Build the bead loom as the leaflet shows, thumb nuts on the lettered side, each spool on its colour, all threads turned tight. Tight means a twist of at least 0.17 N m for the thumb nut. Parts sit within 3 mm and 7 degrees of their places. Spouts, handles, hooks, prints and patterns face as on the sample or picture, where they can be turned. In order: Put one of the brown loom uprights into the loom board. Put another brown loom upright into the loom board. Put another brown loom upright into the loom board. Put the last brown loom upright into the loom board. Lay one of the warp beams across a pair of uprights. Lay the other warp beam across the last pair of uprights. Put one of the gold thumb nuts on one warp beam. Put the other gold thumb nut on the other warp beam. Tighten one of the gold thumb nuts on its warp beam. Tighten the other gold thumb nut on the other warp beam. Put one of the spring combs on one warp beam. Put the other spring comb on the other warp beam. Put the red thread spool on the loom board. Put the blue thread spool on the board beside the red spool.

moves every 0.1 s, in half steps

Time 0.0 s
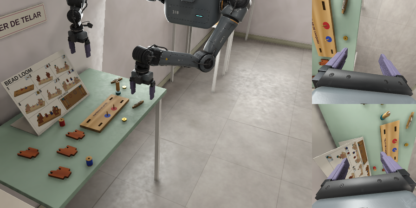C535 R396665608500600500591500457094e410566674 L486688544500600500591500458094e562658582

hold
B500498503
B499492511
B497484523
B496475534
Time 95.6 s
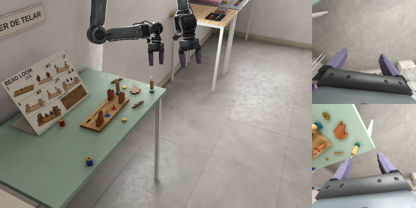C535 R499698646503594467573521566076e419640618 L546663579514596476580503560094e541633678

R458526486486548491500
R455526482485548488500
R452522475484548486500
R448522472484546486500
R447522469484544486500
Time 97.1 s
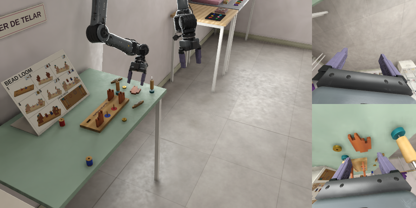C535 R468723628483579440596499472076e423634606 L546663579514596476580503560094e540633678

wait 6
R501500498
hold
hold
hold
R500512500
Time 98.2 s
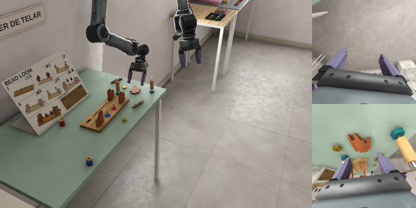C535 R468723628483579441596499472076e423634606 L546663579514596476580503560094e540633678

R500524500
R500534500502498501500
R500540500
R500536500
R499526502
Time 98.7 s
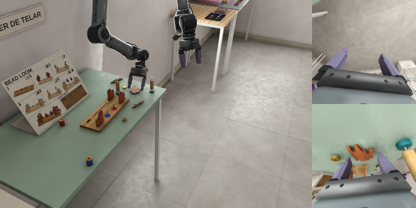C535 R468732628483579441596500473076e423637611 L546663579514596476580503560094e540633678

R500512500
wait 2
R500500500500500500460
R500500500500500500460
R500500500500500500460
hold
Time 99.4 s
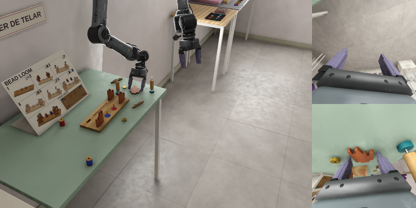C535 R468733628484579441596500473066e423637612 L546663579514596476580503560094e540633678

R500500500500500500460
R500500500500500500460
R500500500500500500490
R500500500500500500490
R500500500500500500490
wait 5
R500480500
R501458496
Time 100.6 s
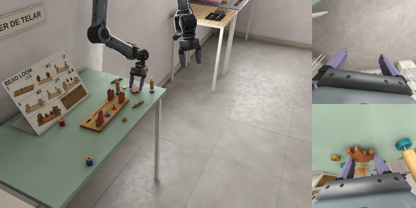C535 R468730628484579441596500473056e423637611 L546663579514596476580503560094e540633678

R509440475502506494500
R516432453504510489500
R524438430507514486500
R528448419508516482500
R531450416509518480500
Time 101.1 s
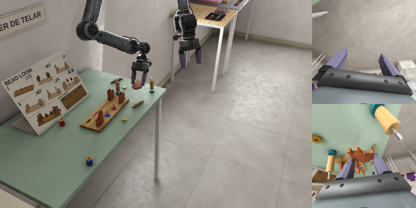C535 R474714612488585448592490462056e411629603 L546663579514596476580503560094e540633678

R534450414509518480500
R534450414507518479500
R533450412507516479500
R533450410507516479500e485542586
R533450412507518479500
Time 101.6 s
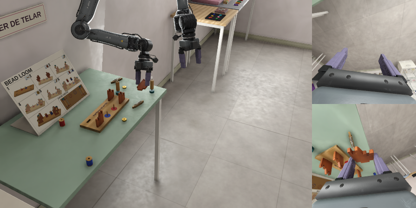C535 R483700587497591458581477445056e398635620 L546663579514596476580503560094e540633678

R535450413507520479500
R533448410507518479500
R533450412509518480500
R534450414509518480500
R536448413509518480500
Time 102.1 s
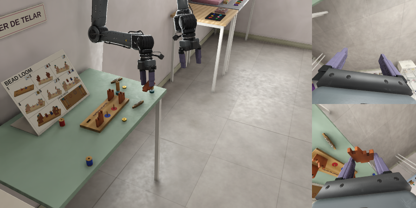C535 R492685563508593465564469430056e417646638 L546663579514596476580503560094e540633678

R532450414509518480500
R512456415508520482500
R485462421508520484500
R447478433508520490500
R419492447506520494500
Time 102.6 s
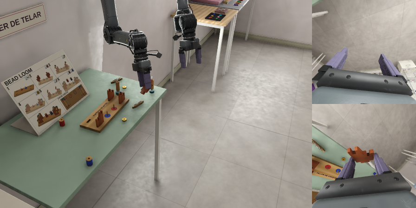C535 R487676542515595471545467417056e438646635 L546663579515596476580503560094e540633678

R404500452506518496500
R404500454507518498500
R404498454507520498500
R401500457506520496500
R401504461506518494500
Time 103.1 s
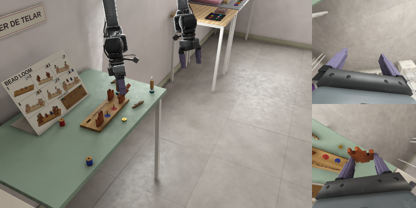C535 R460676529515596475528471408056e440644630 L546663579514596476580503560094e540633678

R401508468509520493500
R399510473510520491500
R398514482509520486500
R401520493510522484500
R404526503511522481500
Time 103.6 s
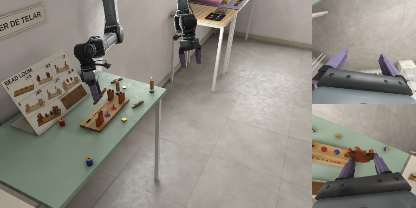C535 R432681524523595480506478403056e442641621 L546663579514596476580503560094e540633678

R408532515510522476500
R416536524510522472500
R431544535510522465500
R446548540507522460500
R471550547504520457500
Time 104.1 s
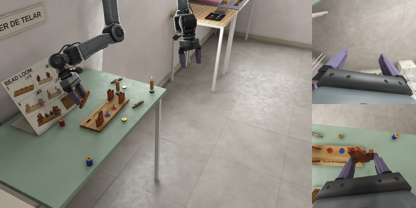C535 R413692532550584480480489403056e443636612 L546663579514596476580503560094e540633678

R491554550502520456500
R504560550501518456500
R508566545499516460500
R508574532499512472500
R504578518501506485500
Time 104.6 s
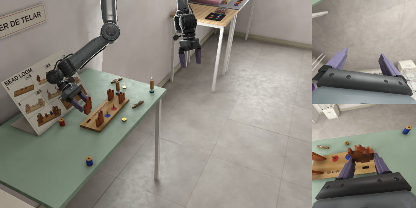C535 R414711544573562472464499407056e439633606 L546663579514596476580503560094e540633678

R499566508500502494500
R497550503
R500528500
R500508500
hold
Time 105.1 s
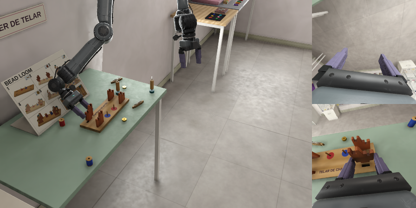C535 R414720544573561471464500407056e431633605 L546663579514596476580503560094e540633678

hold
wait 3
R495504502
R492510506
R489512507502502501500
R492510506
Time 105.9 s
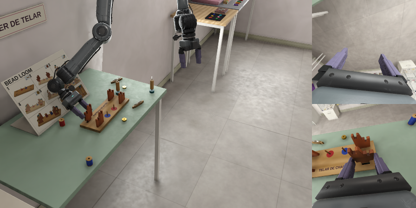C535 R413721545573562471463500407056e429633605 L546663579514596476580503560094e540633678

R495508502
R496508501
R498506499
R500504500
R502504501
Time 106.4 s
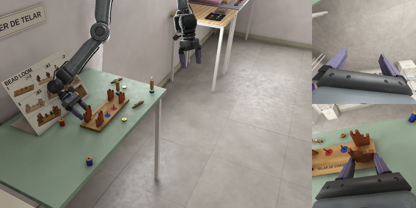C535 R412723545573562471463500407056e427633605 L546663579514596476580503560094e540633678

R501506503
R501508503
R501508504
R501508504
R501510503
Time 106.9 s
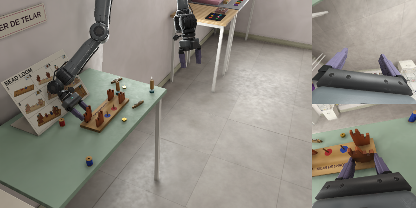C535 R412724545573561471463500407056e426633605 L546663579514596476580503560094e540633678

hold
hold
R502510505
R502514505503500503500
R504518508
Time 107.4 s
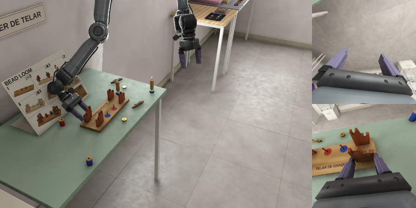C535 R412725545574561471463500407056e425633605 L546663579514596476580503560094e540633678

R504518508
R504520508
R504522508
R505522510
R504520512504500506500
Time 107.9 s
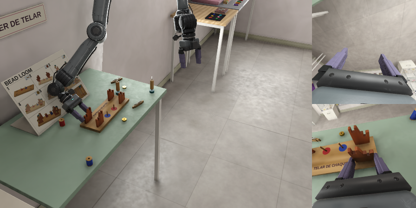C535 R412726545574561471463500407056e422633605 L546663579514596475580503560094e540633678

R506520513
hold
hold
R502510505503500503500
R501502503500500500512
